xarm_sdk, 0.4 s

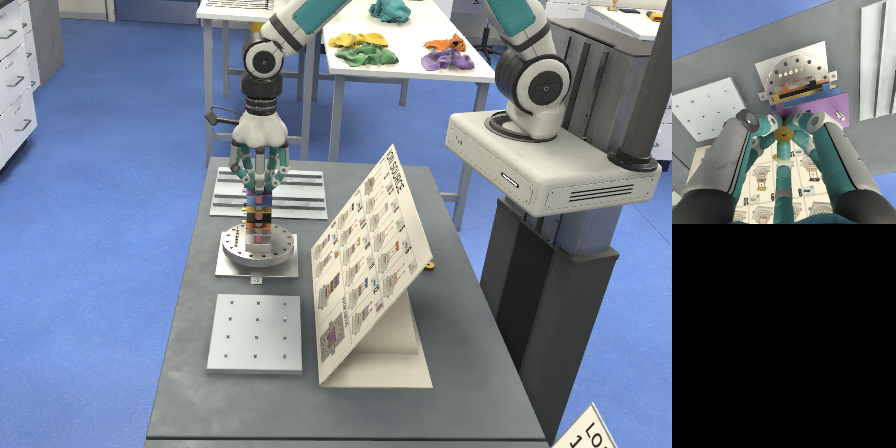R 575 -106 196, 0 0 -100, -100 -3 0, 20, tips 0 -17 147, 16 -5 147, 11 14 147, -12 15 146, -18 -5 146. Base. Camera 911 1027 793, -35 -79 -50, -93 37 8
arm.set_servo_cartesian([574.8, -105.7, 196.3, 179.9, -0.1, -88.1])
arm.set_gripper_position(109)
arm.move_thumb(0.0, -17.5, 146.7)
arm.move_index(16.2, -5.0, 146.7)
arm.move_middle(10.7, 14.4, 146.7)
arm.move_ring(-11.5, 15.1, 146.4)
arm.move_little(-17.6, -5.5, 146.4)
base.move(0.0, 0.0, 0.0)

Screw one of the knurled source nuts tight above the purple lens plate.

arm.set_servo_cartesian([573.7, -104.6, 192.5, 179.9, -0.1, -88.1])
arm.set_gripper_position(120)
arm.move_thumb(0.0, -18.5, 146.7)
arm.move_index(18.0, -5.4, 147.0)
arm.move_middle(11.3, 15.8, 147.2)
arm.move_ring(-11.5, 16.3, 146.4)
arm.move_little(-18.7, -5.5, 146.5)
